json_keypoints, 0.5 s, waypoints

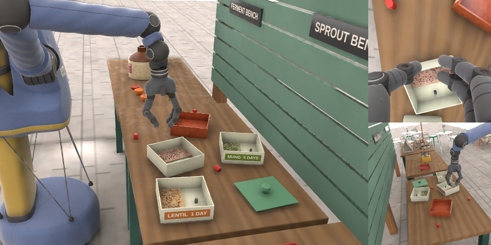R 531 -611 123, 8 -1 -100, 100 1 8, 27, tips 0 -25 177, 15 24 178, -15 24 179. Base. Camera 290 -1808 706, 23 87 -43, 97 -24 4
{"arm": {"points": [521.0, -610.0, 242.4, 507.6, -611.5, 120.9, 554.0, -610.9, 124.7], "thumb": [0.0, -25.3, 176.8], "index": [15.2, 23.7, 178.1], "middle": [-15.2, 23.9, 178.5]}, "base": [0.0, 0.0, 0.000]}

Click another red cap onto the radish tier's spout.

{"arm": {"points": [426.9, -502.5, 217.0, 412.8, -501.9, 95.6, 459.4, -501.4, 99.2], "thumb": [0.0, -25.3, 176.7], "index": [15.2, 23.9, 178.3], "middle": [-15.2, 24.0, 178.5]}}
